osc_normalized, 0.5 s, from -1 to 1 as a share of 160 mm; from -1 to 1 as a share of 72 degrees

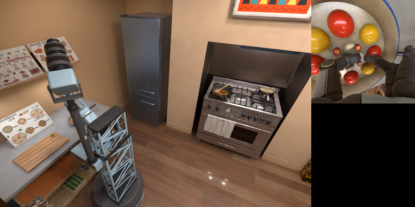R 671 -239 18, 0 -33 -95, 1 -95 33, 7, tips 0 -18 158, 30 117 164, 0 12 160, -30 116 164. Base. Camera -881 619 1288, 41 -71 -57, -87 -50 0

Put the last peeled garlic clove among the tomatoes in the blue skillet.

[0.001, 0.004, 0.000, 0.000, 0.000, 0.000, 0.77, 0.000, -0.034, 0.001, 0.000, 0.034, -0.027, 0.000, 0.046, 0.000, 0.000, 0.032, -0.024, 0.000, 0.000, 0.000]
